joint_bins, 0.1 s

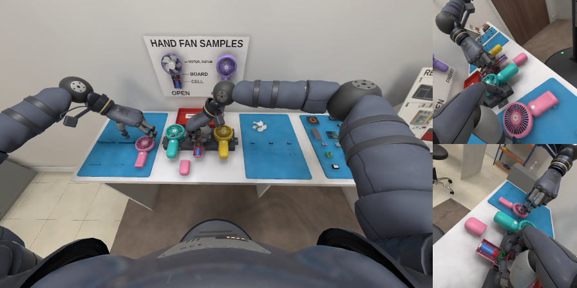R joints 87 22 -98 94 105 -51 -20, 460 54 57, -13 -5 -99, 4 100 -6, 9, tips 18 30 107, 17 65 108, 7 43 74, -10 40 66, -21 39 60. L joints 68 64 -70 94 115 -76 -69, 484 286 73, -1 1 -100, 5 100 0, 88, tips 15 5 124, 24 -98 125, 7 -98 126, -10 -40 66, -21 -39 60. Torso joints 621. Base. Head -2 55. Camera 122 -3 522, 57 -2 -82, -4 -100 0

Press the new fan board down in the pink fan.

131 124 124 126 131 132 129 25 128 128 128 128 128 128 128 128 128 128 128 128 128 128 128 128 128 128 128 128 128 128 234 128 128 128 128 128 128 128 128 128 128 128 128 128 128 128 129 128 128 128 128 128
